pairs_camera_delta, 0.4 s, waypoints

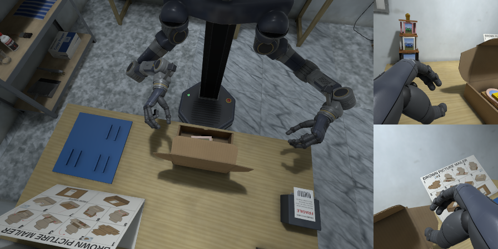R -92 -4 686, 40 91 3, -79 37 -49, 32, tips 15 23 124, 24 71 126, 7 70 125, -10 40 66, -22 39 59. L 411 51 710, -75 37 55, 14 -71 68, 32, tips 15 -23 124, 24 -70 125, 6 -70 125, -10 -40 66, -21 -39 60. Base. Camera 1668, -2 -39 -92

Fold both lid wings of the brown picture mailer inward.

R: position x=-40 y=+14 z=+14 rotation rx=+4.6 ry=+12.2 rz=-10.4 grip=+1 thumb thumb_x=+0 thumb_y=+0 thumb_z=+0 index index_x=+0 index_y=+0 index_z=+0 middle middle_x=+0 middle_y=+0 middle_z=+0 ring ring_x=+0 ring_y=+0 ring_z=+0 | L: position x=-36 y=+24 z=-15 rotation rx=+7.5 ry=-14.6 rz=-5.1 grip=+1 thumb thumb_x=+0 thumb_y=+0 thumb_z=+0 index index_x=+0 index_y=+0 index_z=+0 middle middle_x=+0 middle_y=+0 middle_z=+0 ring ring_x=+0 ring_y=+0 ring_z=+0 little little_x=+0 little_y=+0 little_z=+0 | base forward=+0 left=+0 turn_left=+0.0
